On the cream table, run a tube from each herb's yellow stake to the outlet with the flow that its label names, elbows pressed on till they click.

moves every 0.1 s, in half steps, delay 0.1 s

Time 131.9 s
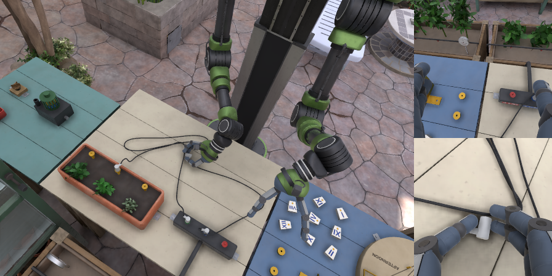C557 R514749387432571520492466594013t500486644i512516646m488515646e539694478 L573678299478563426409514539126t500575645i512426647m488426647e621688403

Rt500502501i500496500m500501500
Rt500502501i500496500
Rt500503501i500496500
Rt500503501i500496500
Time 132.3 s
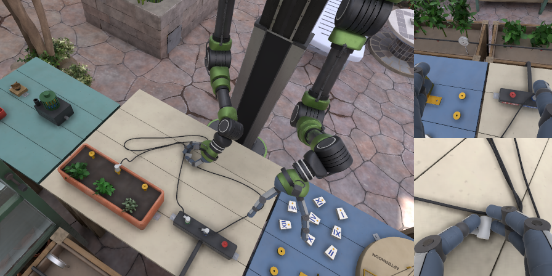C557 R514749387432571520492466594008t500489645i512512646m488517647e539694478 L573678299478563426409514539126t500575645i512426647m488426647e621688403

Rt500498501i500495500
Ri500495500
Ri500495500
Ri500495500
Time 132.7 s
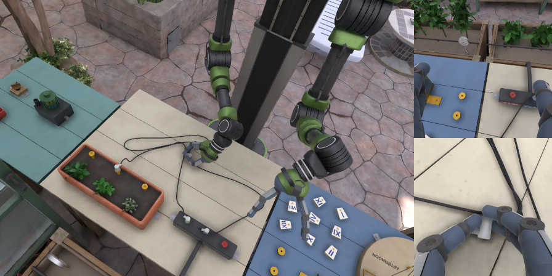C557 R514749387432571520492466594005t500490645i512506647m488517647e539694478 L573678299478563426409514539126t500575645i512426647m488426647e621688403

Ri500495500
Ri500495500
Rt500502499i500498499m500496499
Rt500509496i500494496m500491497
